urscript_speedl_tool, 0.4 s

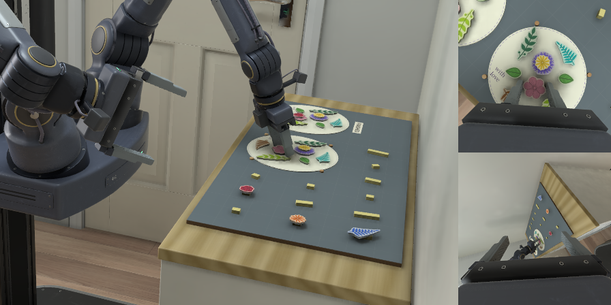R -74 406 1035, 80 42 42, -37 91 -20, 110. L 178 627 1523, 33 93 15, 41 0 -91, 49. Base. Camera 653, 3 39 92, 100 -8 0

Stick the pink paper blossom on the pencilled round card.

speedl(in_tool([0.000, 0.000, 0.000, 0.00, 0.00, 0.00]), a=5) # right
rq_move(0) # right
speedl(in_tool([0.001, 0.000, -0.004, 0.00, 0.00, 0.00]), a=5) # left
rq_move(132) # left
set_base([0.000, 0.000, 0.000])
